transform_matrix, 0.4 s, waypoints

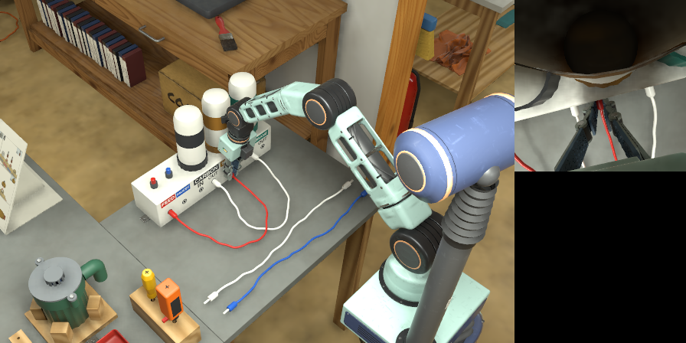R 676 -26 56, 21 0 -98, 0 -100 0, 14. Base. Camera -287 819 1422, 49 -48 -73, -71 -71 0
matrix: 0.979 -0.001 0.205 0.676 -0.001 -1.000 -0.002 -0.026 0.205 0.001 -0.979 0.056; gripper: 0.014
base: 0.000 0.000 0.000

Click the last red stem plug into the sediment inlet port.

matrix: 0.977 -0.002 0.214 0.674 -0.001 -1.000 -0.002 -0.026 0.214 0.002 -0.977 0.057; gripper: 0.036
